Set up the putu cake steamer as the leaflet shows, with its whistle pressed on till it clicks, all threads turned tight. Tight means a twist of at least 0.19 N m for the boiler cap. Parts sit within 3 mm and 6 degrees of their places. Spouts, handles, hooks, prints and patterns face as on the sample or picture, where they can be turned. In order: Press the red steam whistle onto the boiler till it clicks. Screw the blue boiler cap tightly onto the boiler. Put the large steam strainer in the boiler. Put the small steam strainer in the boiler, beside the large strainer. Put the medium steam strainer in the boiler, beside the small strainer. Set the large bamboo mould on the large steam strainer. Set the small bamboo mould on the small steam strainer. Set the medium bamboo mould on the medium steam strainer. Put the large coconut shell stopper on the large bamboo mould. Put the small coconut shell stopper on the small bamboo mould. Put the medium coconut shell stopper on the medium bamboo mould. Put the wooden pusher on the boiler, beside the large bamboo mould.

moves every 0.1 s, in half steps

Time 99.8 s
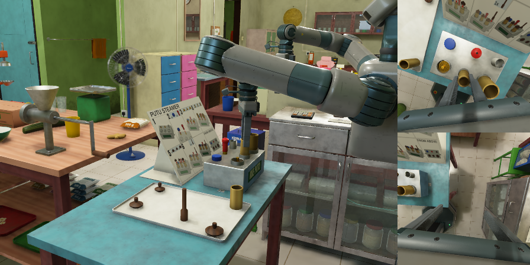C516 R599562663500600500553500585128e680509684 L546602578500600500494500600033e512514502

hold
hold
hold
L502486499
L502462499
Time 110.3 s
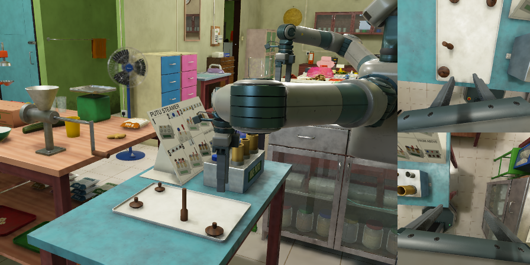C516 R599562663500600500553500585128e680509684 L519613496501600500522500598056e530533413

L468566381
L475564403
L482558428
L490540457
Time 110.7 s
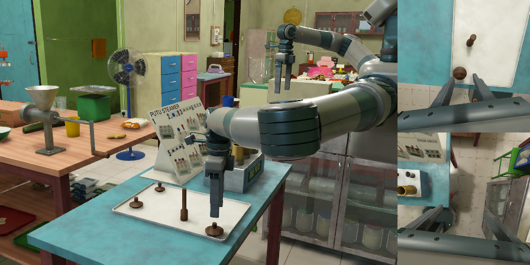C516 R599562663500600500553500585128e680509684 L515623480501600500522500598056e542540400

hold
hold
hold
hold
hold
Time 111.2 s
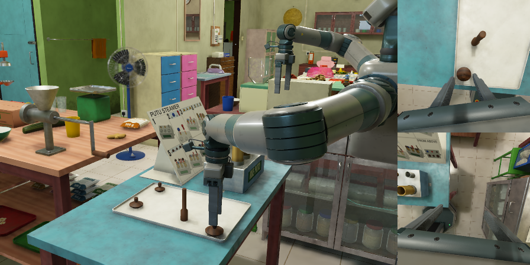C516 R599562663500600500553500585128e680509684 L514627477500600500522500598056e543541399

hold
L502498503
hold
L502498503
hold
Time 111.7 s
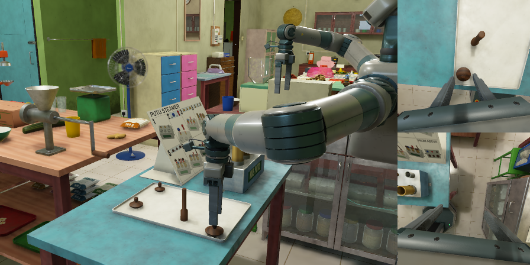C516 R599562663500600500553500585128e680509684 L514626477500600500522500598056e543541399

hold
hold
L502510499
L500524497
L500532497
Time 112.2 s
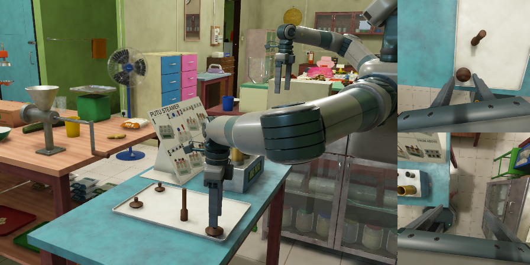C516 R599562663500600500553500585128e680509684 L514629477500600500522500598056e542541400

L499532498
L502522499
hold
hold
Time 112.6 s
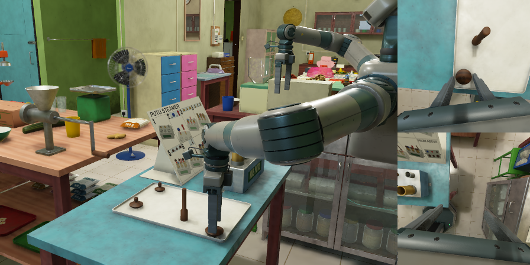C516 R599562663500600500553500585128e680509684 L513632477500600500522500598056e542542400

hold
hold
L502498499500500500460
L502498499500500500460e494494502
L502498499500500500470e494494502
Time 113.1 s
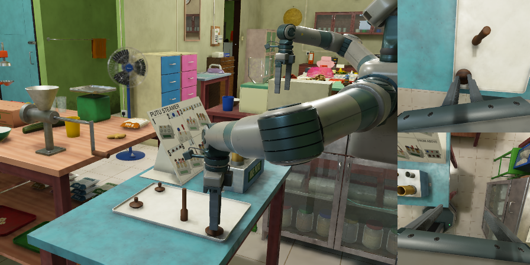C516 R599562663500600500553500585128e680509684 L513633477500600500522500598016e542542400

Le494496502
hold
hold
L501490502501500502496
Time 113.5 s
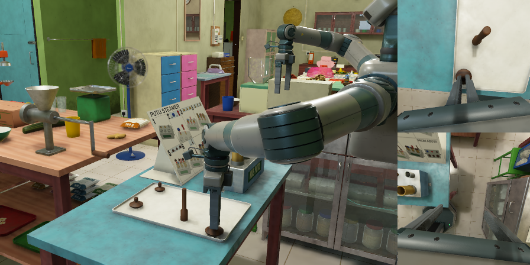C516 R599562663500600500553500585128e680509684 L513633477500600499522500598012e542541400

L502472503
L509446511
L519422528500500500500
L535410551
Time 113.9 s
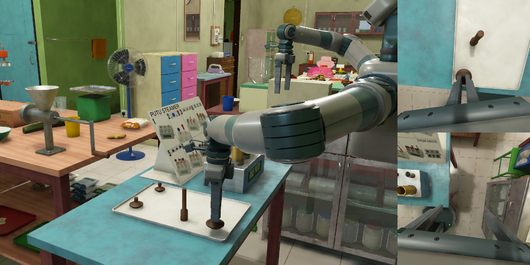C516 R599562663500600500553500585128e680509684 L514626478500600500522500598012e542540400

L549410576e454462546
L560420593e438454566
L567430602e428446584
L572440606
